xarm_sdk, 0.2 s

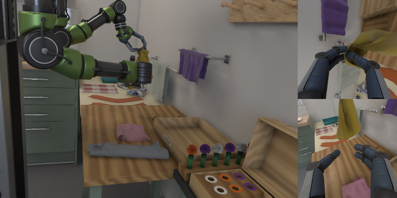R 394 119 230, 34 88 -34, 93 -36 0, 35, tips 0 -27 146, 12 25 147, -12 26 147. L 470 313 361, 82 -17 -55, -56 -3 -83, 0, tips 0 6 143, 12 -8 145, -12 -9 145. Camera 199 -919 455, 25 93 -28, 97 -23 10
right.set_servo_cartesian([393.8, 119.0, 230.4, -179.6, -70.3, 68.4])
right.set_gripper_position(239)
right.move_thumb(0.0, -26.8, 145.6)
right.move_index(11.5, 25.5, 146.6)
right.move_middle(-11.5, 25.9, 147.0)
left.set_servo_cartesian([470.2, 312.7, 360.5, -123.6, -6.6, -97.2])
left.set_gripper_position(0)
left.move_thumb(0.0, 6.3, 142.7)
left.move_index(11.5, -7.5, 145.0)
left.move_middle(-11.5, -9.2, 145.3)

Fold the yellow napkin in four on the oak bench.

right.set_servo_cartesian([390.6, 121.2, 231.1, -180.0, -71.6, 65.8])
right.set_gripper_position(240)
right.move_thumb(0.0, -26.9, 145.6)
right.move_index(11.5, 25.2, 146.6)
right.move_middle(-11.5, 26.1, 146.9)
left.set_servo_cartesian([474.6, 306.9, 358.9, -122.7, -6.3, -89.8])
left.move_thumb(0.0, -4.4, 137.6)
left.move_index(11.5, 1.4, 140.9)
left.move_middle(-11.5, 0.8, 141.1)
